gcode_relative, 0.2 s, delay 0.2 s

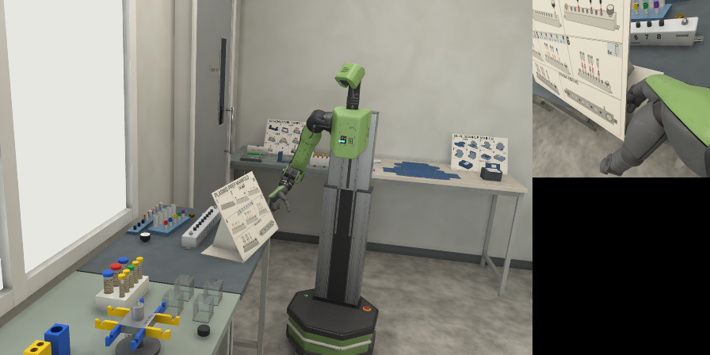R 437 -237 82, 59 45 -67, 35 -89 -29, 81, tips 15 -1 124, 23 95 125, 6 95 125, -10 40 66. Base. Camera 2477 378 803, -92 -31 -25, -33 94 6

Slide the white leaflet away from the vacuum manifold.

G91 G1 X3.1 Y17.1 Z0.0 A0.0 B0.0 C2.1 S80.3
